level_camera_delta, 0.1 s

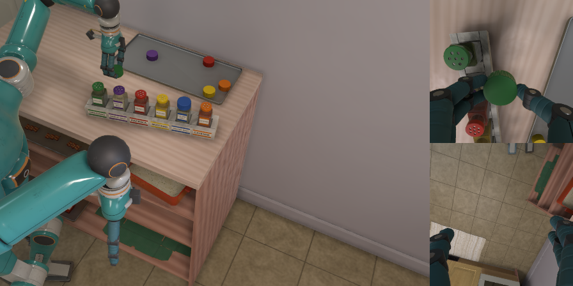R -133 797 440, 0 100 0, 5 0 100, 126, tips 0 -75 146, 12 74 147, -12 74 147. L -255 923 1093, 1 100 1, 32 -1 95, 36, tips 0 27 145, 12 -26 147, -12 -27 146. Base. Camera 1947, 6 76 65, 100 -8 0

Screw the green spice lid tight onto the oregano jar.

R500500500 L464491466499455501485t500482494i500514496m500514496 B500500500
